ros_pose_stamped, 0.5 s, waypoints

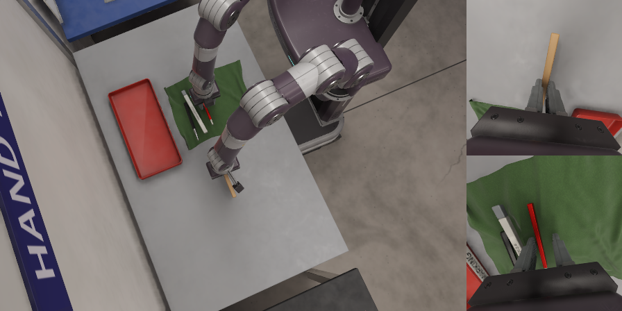R 424 6 19, 1 1 -100, -100 -1 -1, 34. L 460 271 73, -1 0 -100, 100 1 -1, 12. Base. Camera 514 528 1462, -7 -21 -98, -93 38 -1
right_pose: {position: {x: 0.4238, y: 0.0063, z: 0.0187}, orientation: {x: -0.710, y: 0.704, z: -0.002, w: 0.006}}
right_gripper: {position: 0.0340}
left_pose: {position: {x: 0.4600, y: 0.2714, z: 0.0729}, orientation: {x: -0.704, y: -0.710, z: 0.003, w: 0.001}}
left_gripper: {position: 0.0120}
base: {forward: 0.0000, left: 0.0000, turn_left: 0.000}

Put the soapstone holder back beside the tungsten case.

right_pose: {position: {x: 0.4075, y: 0.0067, z: 0.0268}, orientation: {x: -0.709, y: 0.705, z: -0.001, w: 0.006}}
left_pose: {position: {x: 0.4599, y: 0.2714, z: 0.0731}, orientation: {x: -0.704, y: -0.710, z: 0.003, w: 0.002}}
left_gripper: {position: 0.0000}
base: {forward: -0.0002, left: -0.0001, turn_left: 0.000}
